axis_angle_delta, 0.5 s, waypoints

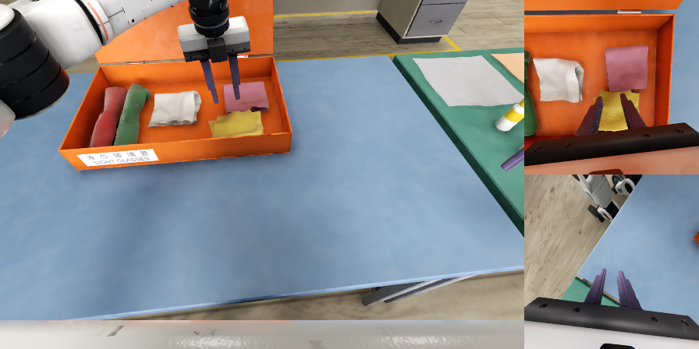R 334 -358 197, 0 0 -100, 84 55 0, 27. L 646 88 83, 11 -2 -99, 22 -97 5, 42. Base. Head 0 55. Camera 142 0 461, 57 0 -82, 0 -100 0

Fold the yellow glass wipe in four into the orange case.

right position: 0.0 0.0 0.0
left position: 0.1 0.2 -0.6; rotation: 0.39 0.09 -0.92 6.6; gripper: 4.5
base: 0.0 0.0 0.0
